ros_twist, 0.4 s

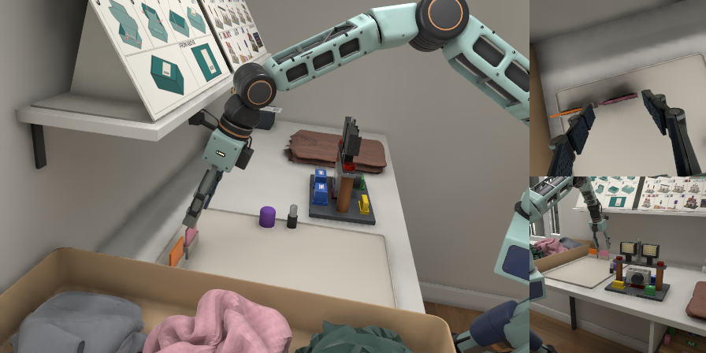R 631 380 108, 31 15 -94, 43 -90 0, 77. Base. Camera 81 995 530, 50 -78 -38, -82 -57 9

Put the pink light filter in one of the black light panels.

twist: {linear: {x: -0.001, y: -0.002, z: -0.052}, angular: {x: 0.00, y: 0.00, z: 0.00}}
gripper: {position: 0.077}
cmd_vel: {linear: {x: 0.000, y: 0.000}, angular: {z: 0.000}}
